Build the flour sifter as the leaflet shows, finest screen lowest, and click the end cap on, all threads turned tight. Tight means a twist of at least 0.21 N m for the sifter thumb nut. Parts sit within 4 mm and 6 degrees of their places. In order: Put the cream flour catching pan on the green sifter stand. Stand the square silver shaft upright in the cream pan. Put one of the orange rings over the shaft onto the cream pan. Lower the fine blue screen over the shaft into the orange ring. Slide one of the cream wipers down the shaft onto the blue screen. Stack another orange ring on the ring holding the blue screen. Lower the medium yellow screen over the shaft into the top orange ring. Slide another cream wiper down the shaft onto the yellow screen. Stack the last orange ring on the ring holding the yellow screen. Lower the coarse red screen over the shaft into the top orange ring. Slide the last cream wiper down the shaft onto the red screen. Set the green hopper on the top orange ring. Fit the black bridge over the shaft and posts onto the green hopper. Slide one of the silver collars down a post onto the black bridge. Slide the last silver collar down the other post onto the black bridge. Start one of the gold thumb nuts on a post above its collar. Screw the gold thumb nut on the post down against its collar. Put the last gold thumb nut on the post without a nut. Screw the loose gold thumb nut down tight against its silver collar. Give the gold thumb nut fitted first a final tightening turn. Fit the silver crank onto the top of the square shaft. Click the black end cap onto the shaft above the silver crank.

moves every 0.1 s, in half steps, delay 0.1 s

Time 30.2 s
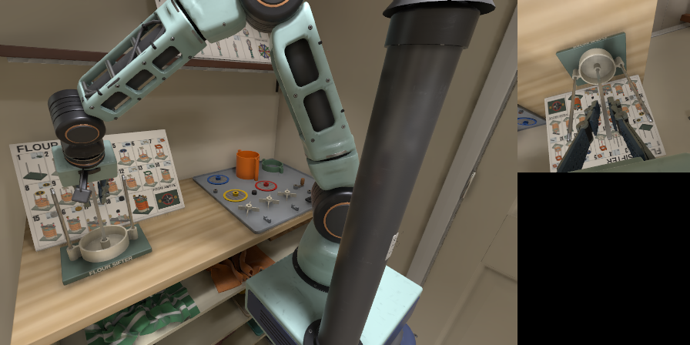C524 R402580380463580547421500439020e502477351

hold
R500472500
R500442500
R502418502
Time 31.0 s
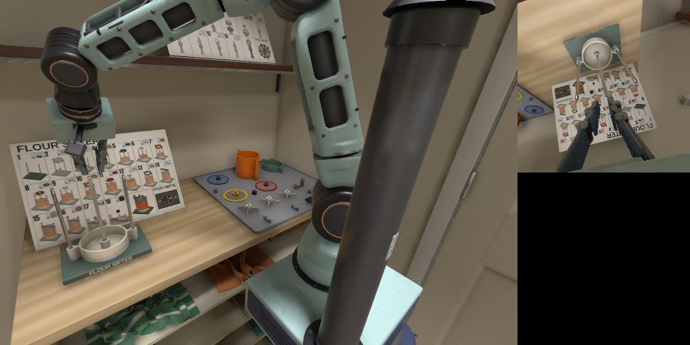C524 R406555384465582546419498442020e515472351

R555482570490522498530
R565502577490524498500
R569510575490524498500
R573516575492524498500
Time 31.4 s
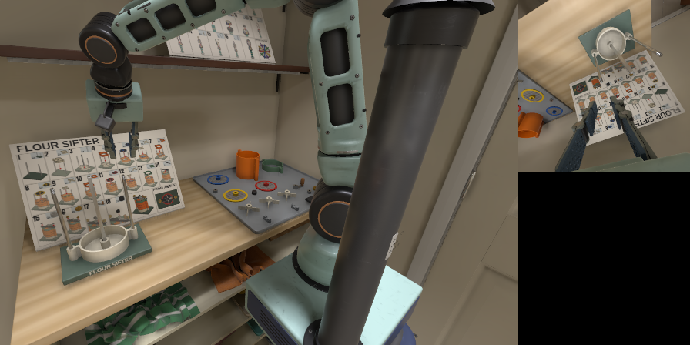C524 R418554398472585545411495454038e520470352

R573518573492524498500
R575520571492526498500
R575520571492526498500
R575520571494526498500
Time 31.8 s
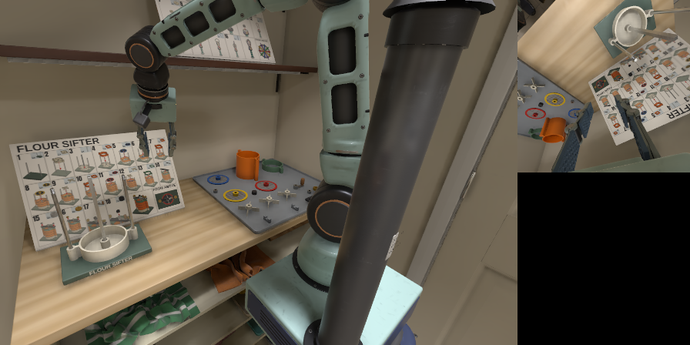C524 R437558416482588543404493474050e526469353

R575520571494526498500
R575520571494526496500
R577522571494526496500
R575522571496526498500
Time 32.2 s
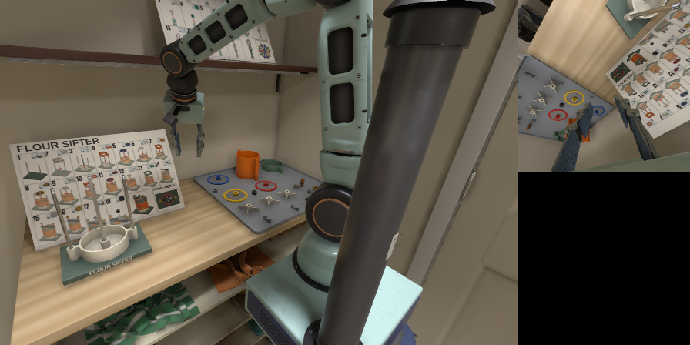C524 R451562429491590542401494491050e527469355

R575522571496526498500
R575520571498526496500
R575520571498526496500
R577520571498528496500
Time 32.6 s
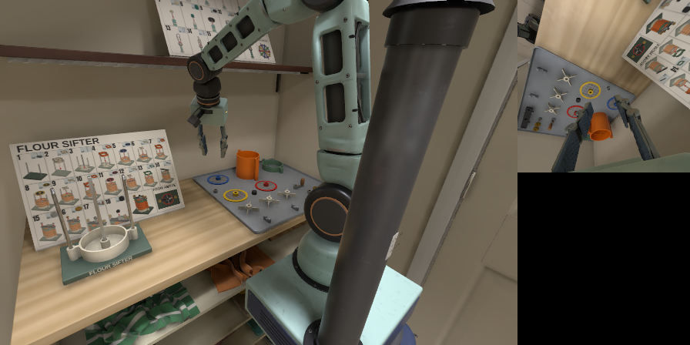C524 R468567445500592540401496511050e527470359

R575520571500526496500
R573520569500526496500
R573520569500526496500
R575520571502526496500
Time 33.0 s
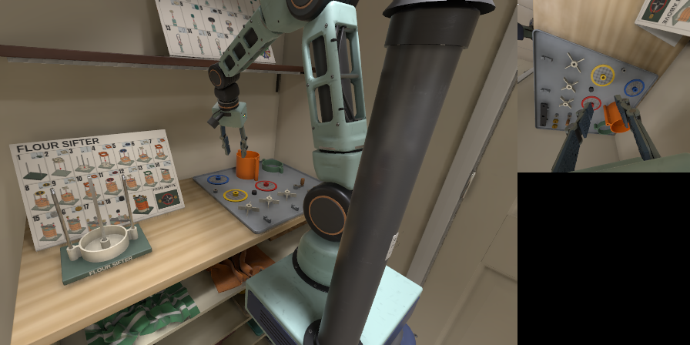C524 R485571460511592537405498531050e523472366

R575520571504526496500
R573520571504526496500
R571522573504526496500
R565522577504528496500
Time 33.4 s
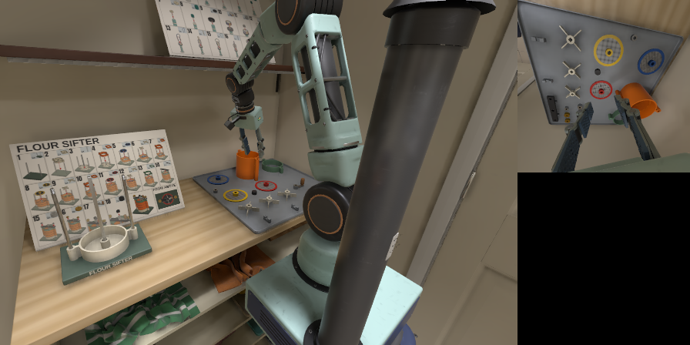C524 R504577477522591535414501552050e519477378

R555522582506530496500
R531524586508530494500
R505524588508528494500
R473524584508526494500
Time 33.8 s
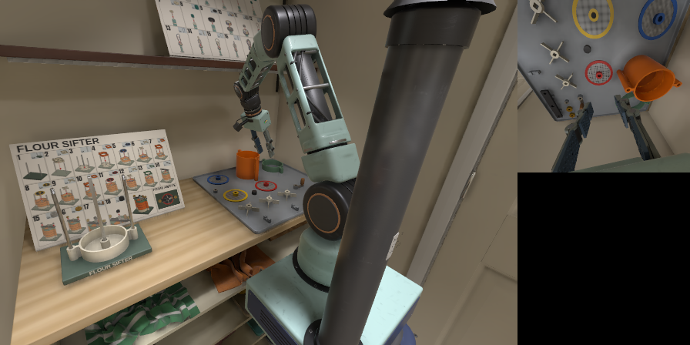C524 R511581496533589532428501570050e511488394

R455522576508522496500
R454524556508516496500
R470526536506510498500
R486516516504504500500
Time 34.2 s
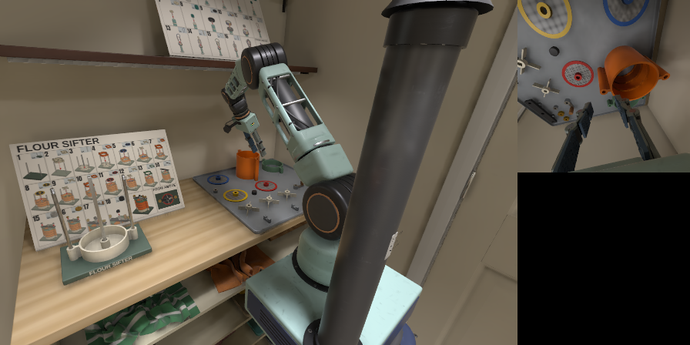C524 R504586508539587531438501578050e503501405

R496504506502502500500
hold
hold
R500514500
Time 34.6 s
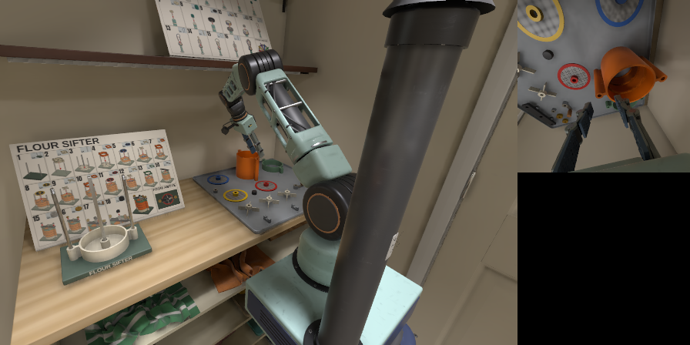C524 R503587509540586531439500579050e501504407

R500528500
R498534500
R498530500
R500528500
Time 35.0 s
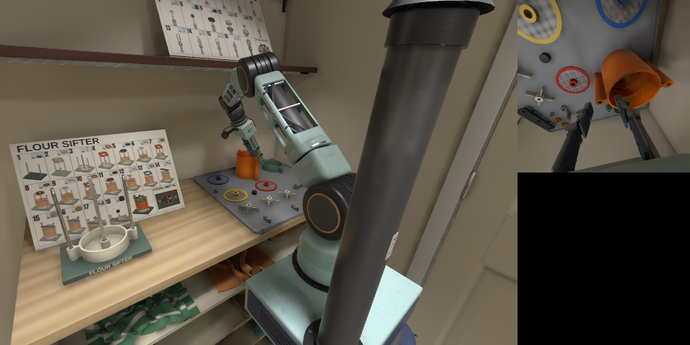C524 R503593509540586531439500579050e500506407

R502526500
R500514500
hold
R500500498
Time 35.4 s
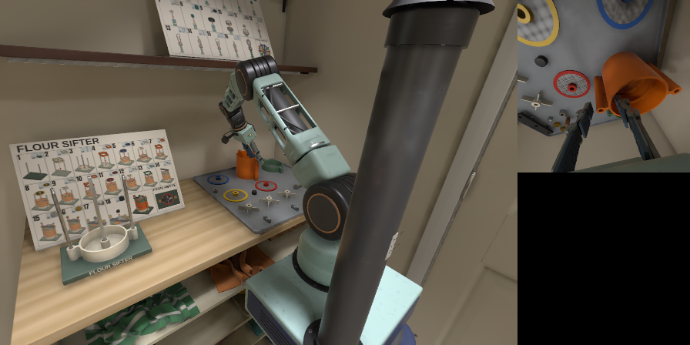C524 R503597509540586531439500579050e499507408

R500500500500500500460
R500500500500500500460
R500500500500500500460
R500500500500500500460
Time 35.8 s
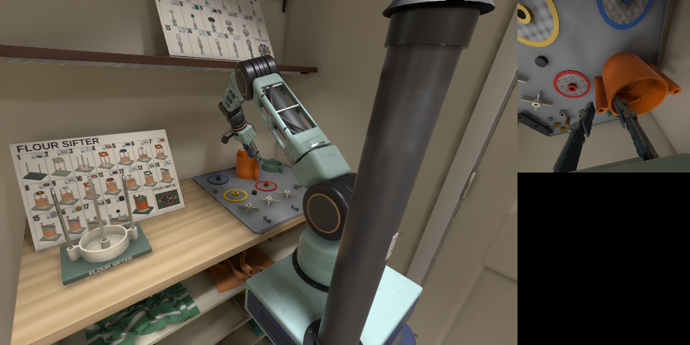C524 R503597509540586531439500579031e499507408

R500500500500500500468
hold
hold
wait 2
Re482506492
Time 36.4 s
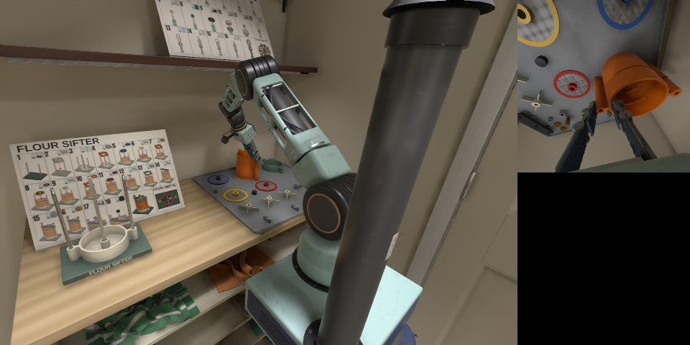C524 R503597509540586531439500579030e499507408

R502502500e464512484
Re458518482
Re458522482
Re460524484
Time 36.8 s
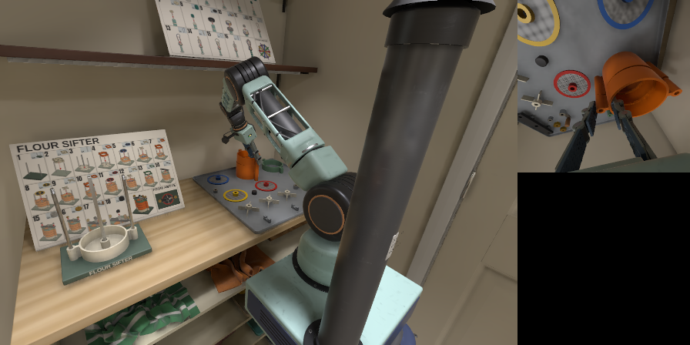C524 R503597509540586531439500579030e491511405

Re460528486
R502502500e460530486
Re460534486
Re462538488
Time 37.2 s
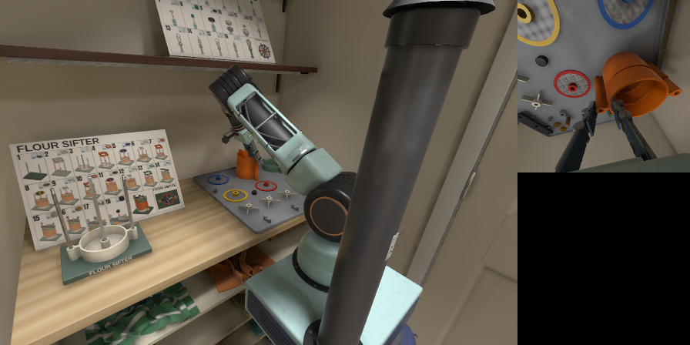C524 R503597509540586531439500579030e483517402

Re466540490
Re466544492
R502502502e470546494
Re472550496
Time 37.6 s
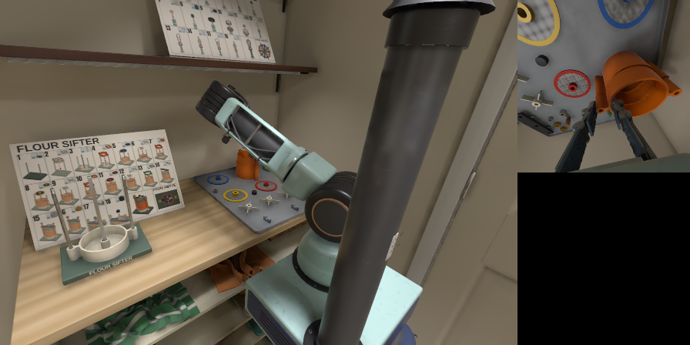C524 R503597509540586531438500579030e477524400

R502502500500502500500e474554496
R502492498e482538496
R504470496500498500500e494502494
R516452482498494500500e498470480
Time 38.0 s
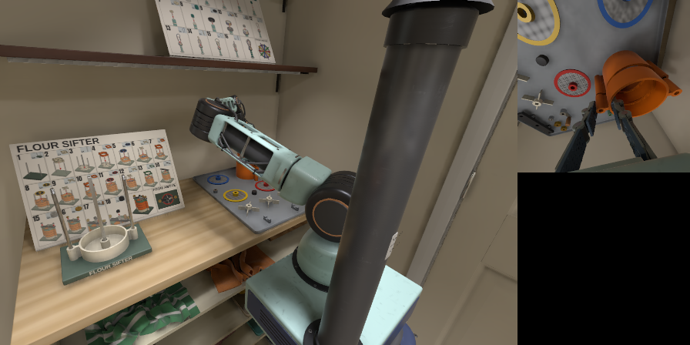C524 R503596509540586531439500579030e472534399

R534448458496488502500e494444460
R550454438494484504500e494430444
R559464426492480504500
R561474420492478502500
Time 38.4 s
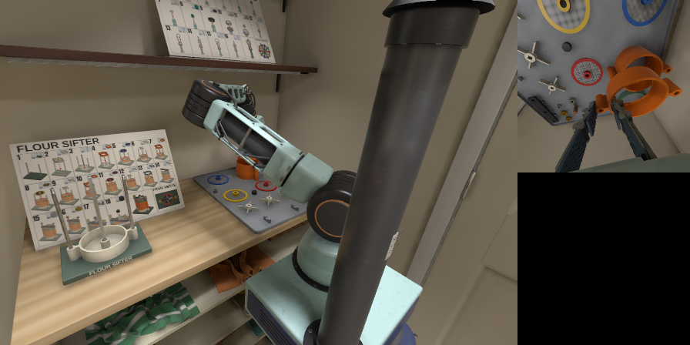C524 R511585499534588533431500572030e471523391

R559476416492478502500
R553476412492476502500
R539476406492472502500e531422426
R515474404492470502500e533430414
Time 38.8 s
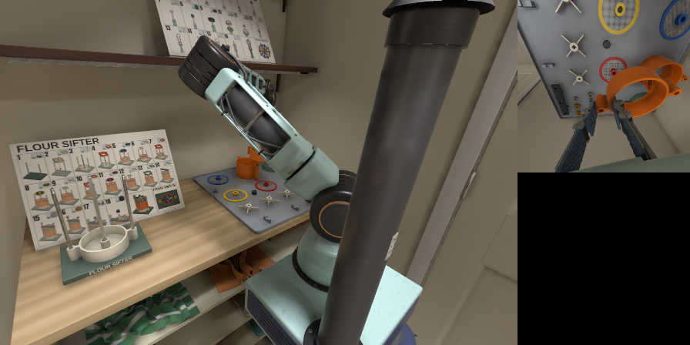C524 R523580480526590534418502558030e476504377

R489472404492468502500e535436406
R465474410492470502500e531450404
R443476420494472502500e523468408
R427478429496474502500
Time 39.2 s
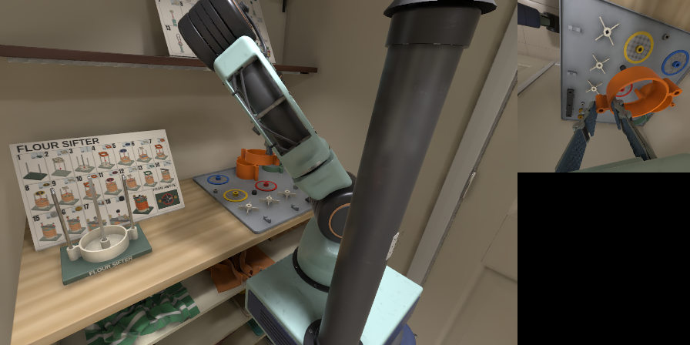C524 R519575460516592536407501537030e483489356

R421478435496474502500
R416478437498476502500
R418478439498476502500
R416478439498476502500e513506428
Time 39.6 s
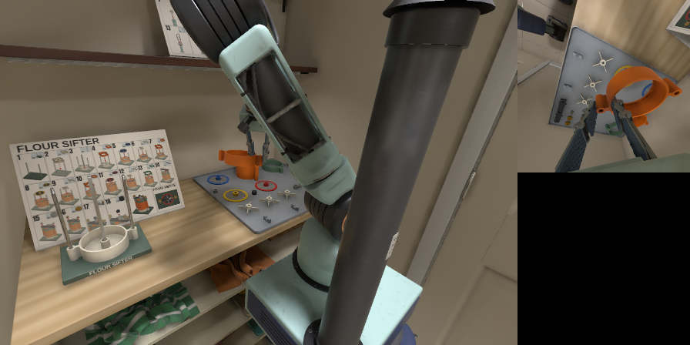C524 R501570446507593537402501518030e487486337

R416478439500476502500e513510430
R414478439500476502500e517508432
R416478437500476504500e520508438
R416478439500476504500e520508442
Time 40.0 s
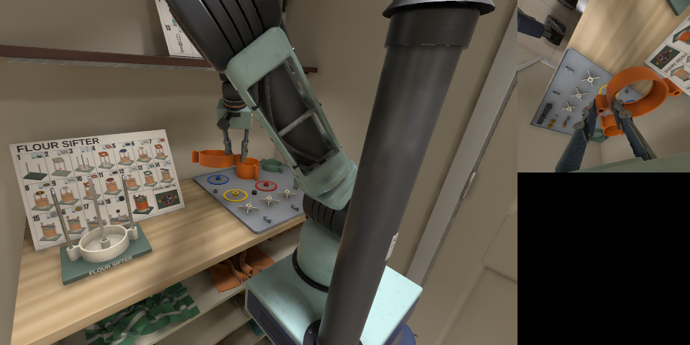C524 R483566432500593537400500500030e490488321

R414478437502474502500
R416478439502476502500
R418480439502476504500
R418480437504476504500
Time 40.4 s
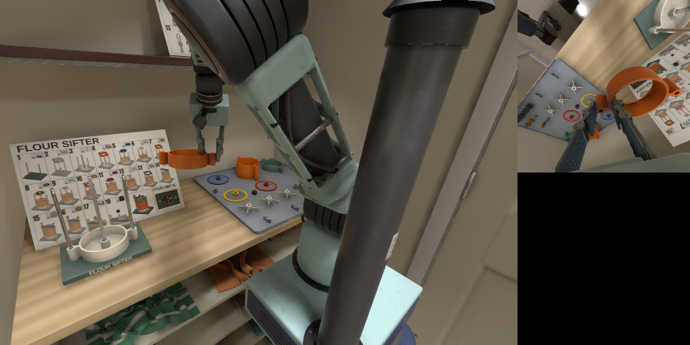C524 R465561419491592538402498481030e494491309

R418478437504476502500
R418480437504476502500
R416480441504476502500
R416482441506476502500e510510478
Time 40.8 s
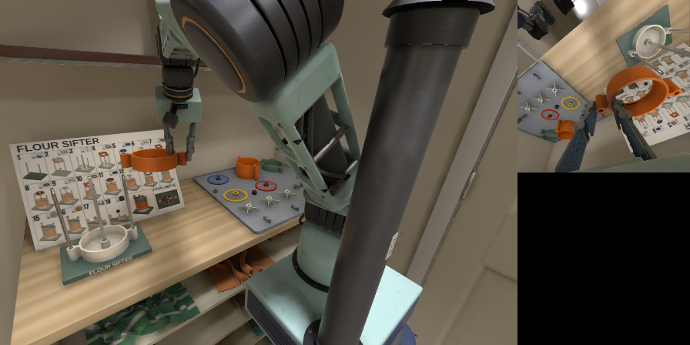C524 R447556405483590539407498464030e499493300

R414484443506474502500e504512482
R410490449506474504500
R408496461506476504500
R416502475508478504500
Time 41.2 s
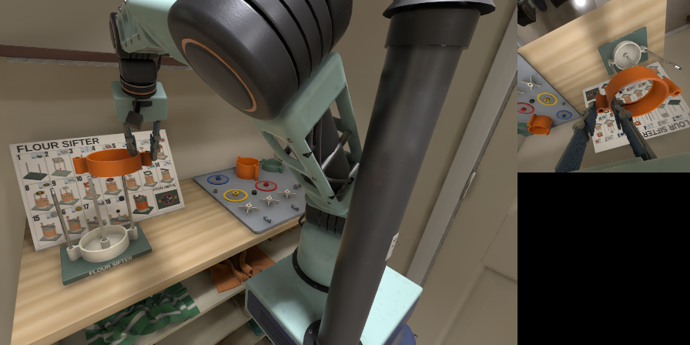C524 R427554393475588540415500447030e499495296

R432510491506482502500
R456510502504488502500
R480504504
hold
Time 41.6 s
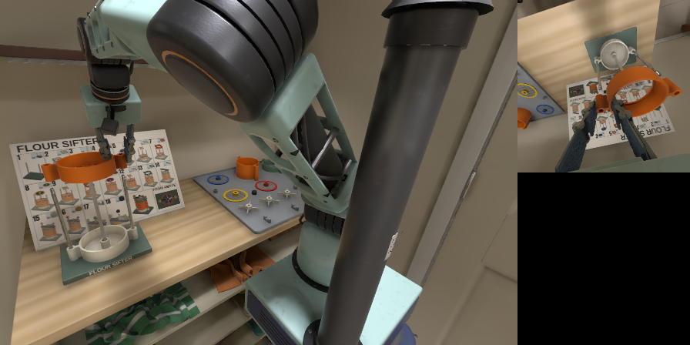C524 R414555391470587540422502438030e495497299

hold
hold
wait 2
R502500502
hold
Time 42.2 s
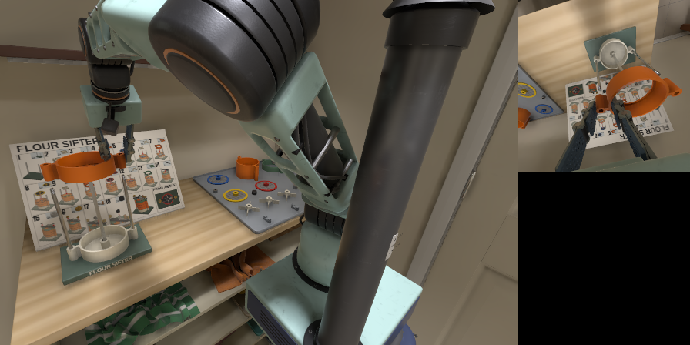C524 R414555391470586540422501438030e495497299

hold
hold
R500502500
R500506498
R500508498
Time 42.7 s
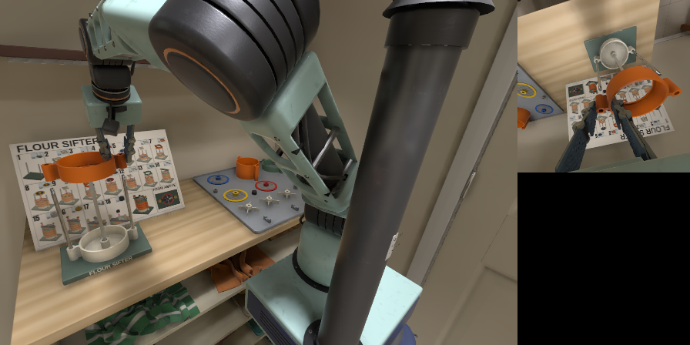C524 R415555392470586540422501438030e495496299

R498510498
R498510498500498502500
R500508498
R500508498
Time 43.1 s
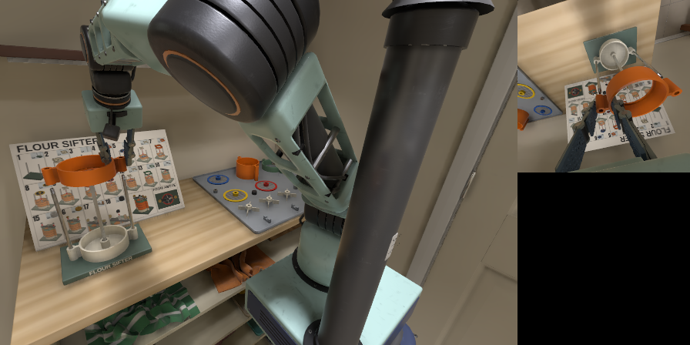C524 R414558391469586540422501437030e496497298

R500510500
R500510500
R500510500
R500510500e494510494
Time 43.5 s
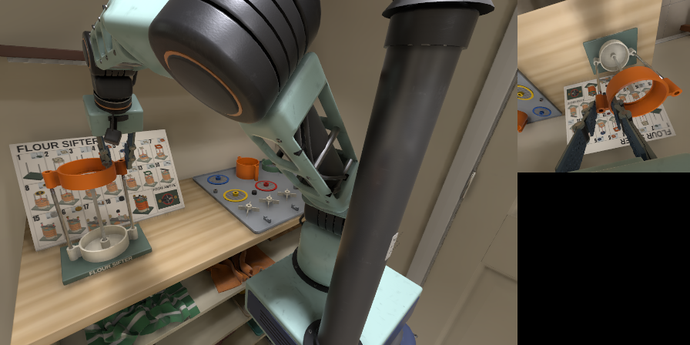C524 R414560391469586540422501437030e495497298

R500508500e494510494
R500508500e498502498
R500510500
R500508500
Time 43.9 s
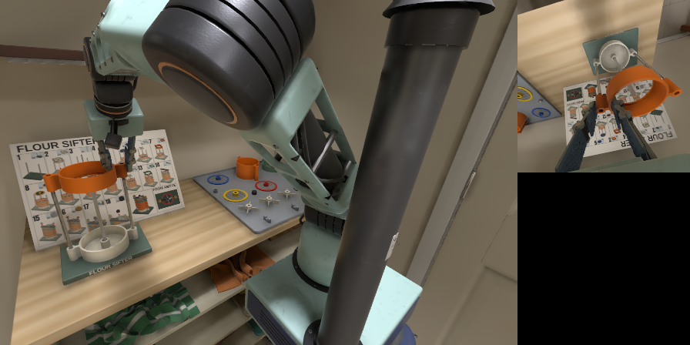C524 R414562391469586540422501437030e495498297

hold
hold
R500524500
R500548500
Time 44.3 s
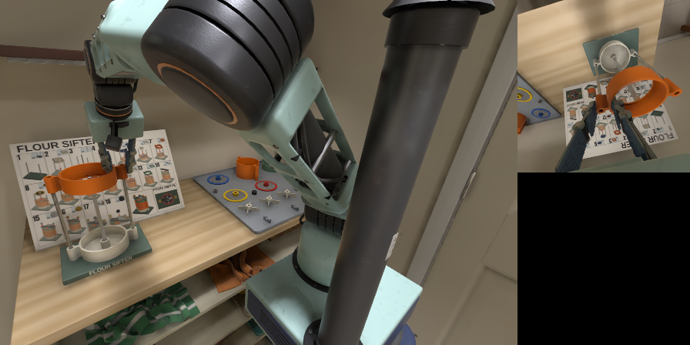C524 R414564391469586540422501437030e494498298

R500560500
R502564500
R500564500
R500564500e482518496
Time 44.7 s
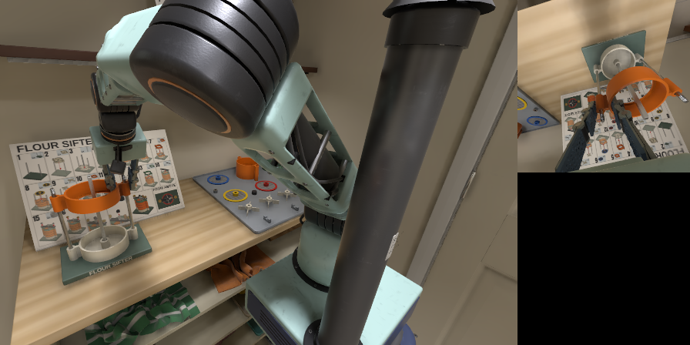C524 R414578391469586540422501437030e492501297

R502562500e480520498
R500564500e482516502
R500564500e482512506
R500562500e482512508
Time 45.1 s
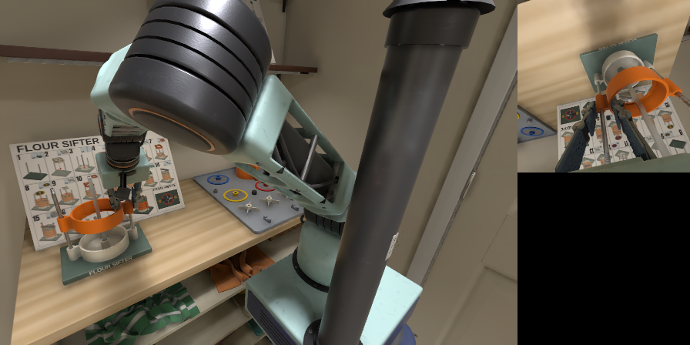C524 R414593391469586540422501437030e487505298

R502556500500500500500e482512508
R502546500e486510506
R502526500e492504506
R500508500e498500504
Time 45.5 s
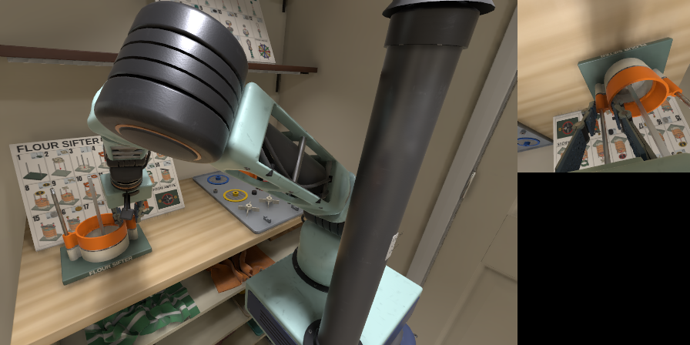C524 R414602391469586540422501437030e484507299

Re500498502
hold
R500500500500500500513
hold
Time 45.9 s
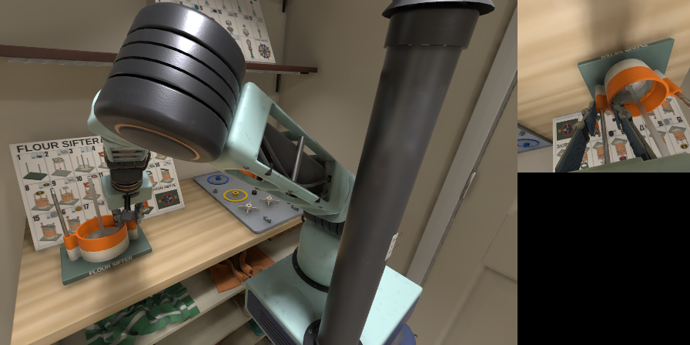C524 R414603391469586540422501437030e484507299

hold
hold
hold
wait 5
R498472500
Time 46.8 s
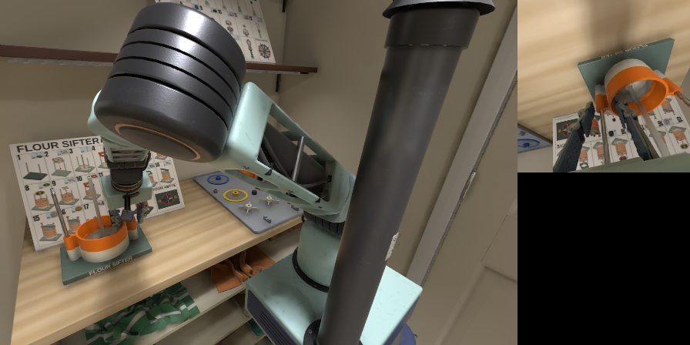C524 R414603391469586540422501437043e484507299

R498442500
R500420498
R500408500e526484488
R500398500
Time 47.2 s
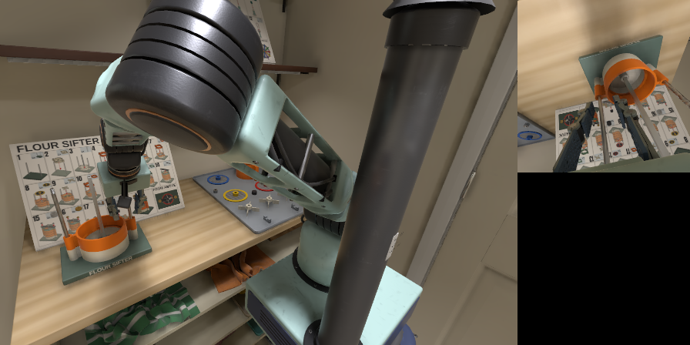C524 R414589391469586540422501437043e489503297

R500398500
R502398504
R504400510e516482506
R514420522500498498500
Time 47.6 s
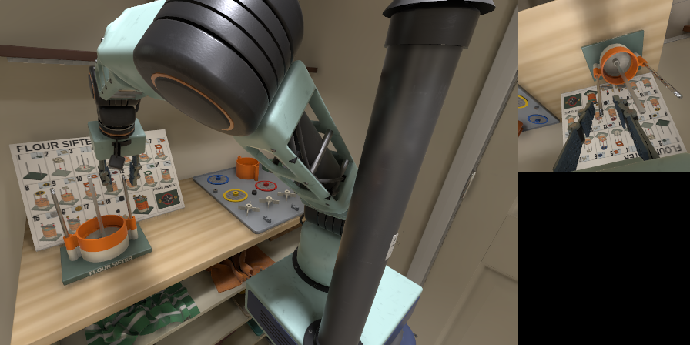C524 R414567391469586540422501437043e494498298

R524444538500496498500
R538478560500494498500
R547506574500494498497
R551526580498494500497
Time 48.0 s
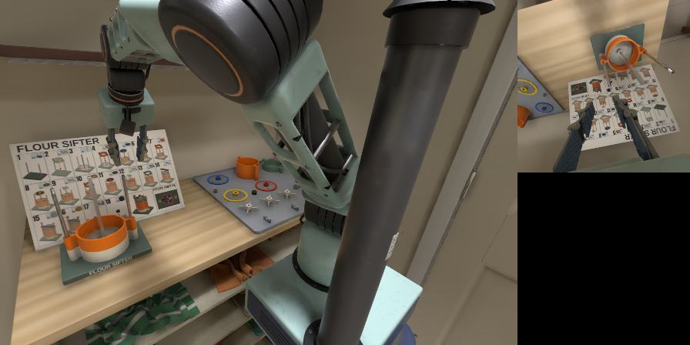C524 R421557401469587539424502435043e497491306

R553532582498492500500e504466562
R555534582500492498500
R553534580500492498500
R553532580500494500500
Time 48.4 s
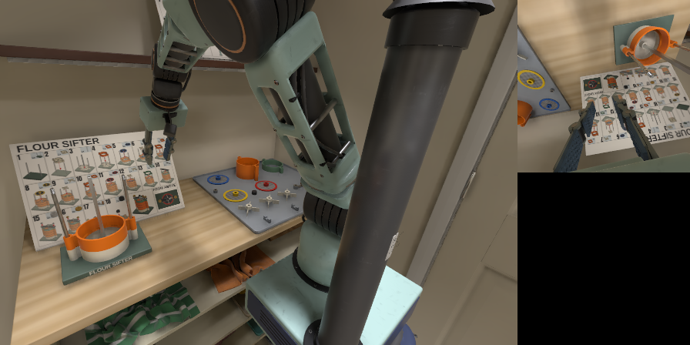C524 R431563417467587536428502431040e497485317

R553532582498494500500
R553534580498492498500e497484582
R553534582500492498500e493492578
R553534582500492498500e493498578
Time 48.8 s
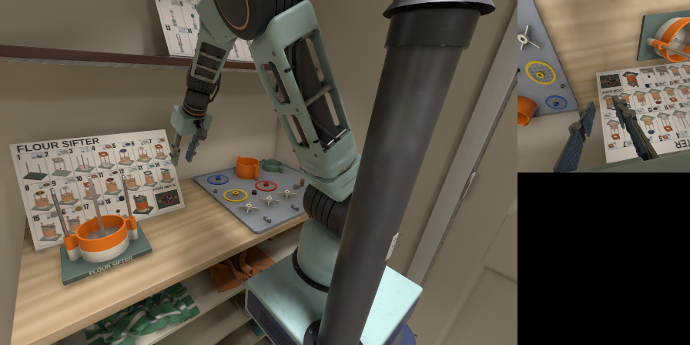C524 R444571435466588533432501427040e498479336

R553532580500494500500e489504580
R553532582500494500500e487510580
R553532582500492500500e485516580
R553534584500492500500
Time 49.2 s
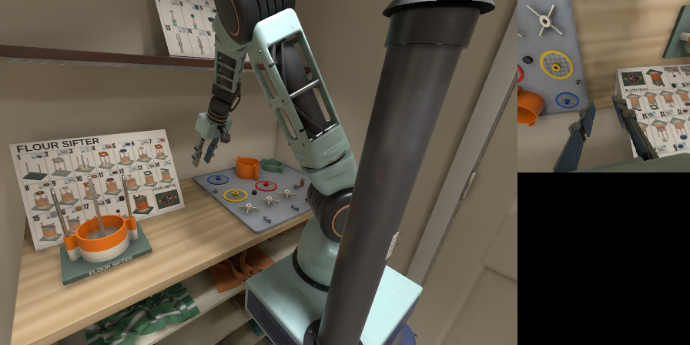C524 R457579455465589530437502423040e495481358

R551534582500494500500
R549534582500494498500
R543534586500492498500e483544588
R527534592500492500500e483554592
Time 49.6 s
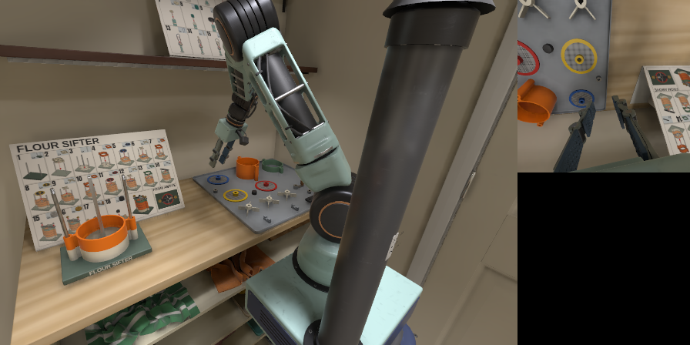C524 R468587474464589527442502419040e492489378

R509534594500492500500e487560590
R483530590500492500500e487564582
R461528584500492500500e487570574
R451538570502494500500e488568562
